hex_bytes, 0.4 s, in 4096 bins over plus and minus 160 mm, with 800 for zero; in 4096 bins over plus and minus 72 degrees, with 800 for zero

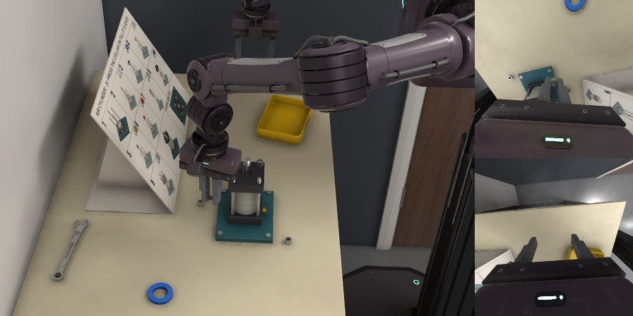R 61 1049 1631, 0 100 0, 100 0 -4, 69. L -35 1019 1077, 1 100 0, -93 1 37, 12. Base. Camera 1995, 1 65 76, 100 -2 0

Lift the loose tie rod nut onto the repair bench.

8008008008008008005E479599AB7B7FC800D31FFD800800800
